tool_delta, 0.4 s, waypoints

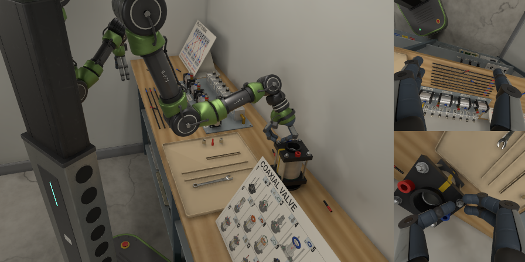R 323 744 1056, 0 100 0, -88 0 48, 13, tips 0 -15 129, 12 14 130, -12 15 131. L -361 645 1492, 0 100 0, -44 0 90, 126, tips 0 75 145, 12 -74 147, -12 -74 147. Base. Camera 1780, 0 55 83, 100 -1 0

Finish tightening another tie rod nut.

R500500508500500501499t500501500i500500500m500500500 L500499500 B500500500
